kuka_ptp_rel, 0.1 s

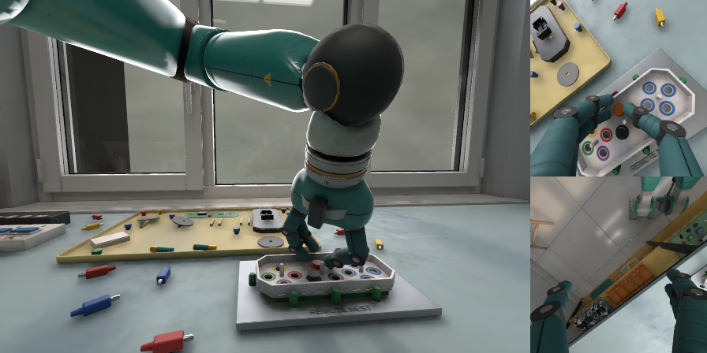R joints 137 102 -72 133 123 -100 -25, 346 -270 237, 0 0 -100, 0 100 0, 126, tips 0 -75 146, 12 74 147, -12 74 147. L joints 125 58 -100 137 -118 91 18, 449 151 39, 46 24 -86, 3 -97 -25, 14, tips 0 16 145, 12 -15 146, -12 -16 146. Torso joints 316. Base. Head 34 6. Camera 163 52 181, 82 56 -10, 56 -83 0

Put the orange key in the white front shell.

L: PTP_REL {A1 0.14, A2 -0.04, A3 0.13, A4 -0.07, A5 0.23, A6 0.05, A7 -0.08}
L: GRIP(23.8)
L: SET_thumb({thumb_x 0.0, thumb_y 4.2, thumb_z 0.3})
L: SET_index({index_x 0.0, index_y -2.9, index_z 0.0})
L: SET_middle({middle_x 0.0, middle_y -3.2, middle_z 0.0})
